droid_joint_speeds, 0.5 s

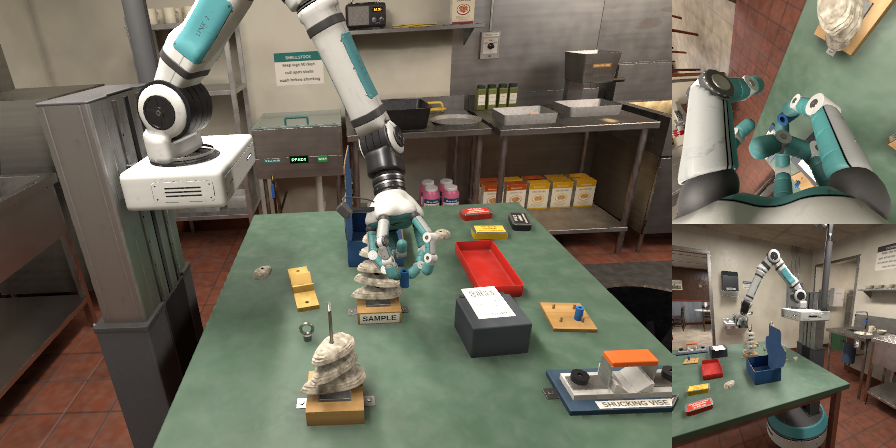R joints 12 32 123 -80 37 -2, 503 -244 227, 10 -63 -77, 50 70 -51, 39, tips 0 -49 146, 12 -6 143, -12 -17 93, -9 9 143, -47 -15 147. Torso joints 888. Base. Camera 420 -933 633, -4 91 -41, 100 2 -5

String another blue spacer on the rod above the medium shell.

[0.28, -0.32, 0.34, 0.03, 0.02, 0.02, 0.84, 0.000, 0.000, 0.000, 0.000, 0.000, 0.000, 0.000, 0.000, 0.000, 0.000, 0.000, 0.000, 0.000, 0.000, 0.000, 0.000, 0.000, 0.000, 0.000]
